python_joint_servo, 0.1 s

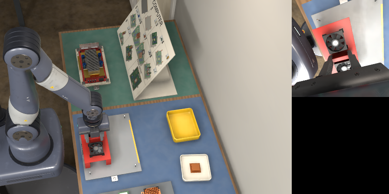R joints 4 14 129 0 37 -94, 296 -17 890, 0 0 -100, 100 0 0, 43. Torso joints 484. Base. Camera 236 -845 2269, 17 57 -80, 98 -21 6
arm.servo_j([0.076, 0.243, 2.252, 0.004, 0.648, -1.648])
arm.gripper.move(0.043)
torso.move(0.484)
base.move(0.000, 0.000, 0.000)

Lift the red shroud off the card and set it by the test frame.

arm.servo_j([0.074, 0.259, 2.255, 0.004, 0.629, -1.646])
arm.gripper.move(0.030)
